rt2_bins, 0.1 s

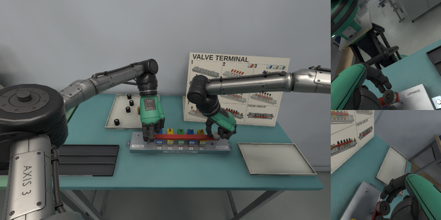R 478 -46 92, -1 1 -100, -5 -100 -1, 31, tips 14 24 124, 24 70 126, 6 70 125, -10 40 64, -22 40 58. L 476 202 91, -1 0 -100, 98 21 -1, 31, tips 15 -24 124, 24 -70 125, 6 -70 125, -10 -39 65, -21 -39 59. Base. Camera 121 160 535, 73 -3 -68, -1 -100 4

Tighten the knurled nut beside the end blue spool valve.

0 128 128 128 128 128 162 199 128 128 128 128 128 128 128 128 128 128 128 128 128 128 128 128 128 128 128 128 157 199 128 128 128 128 128 128 128 128 128 128 128 128 128 128 128 128 128 128
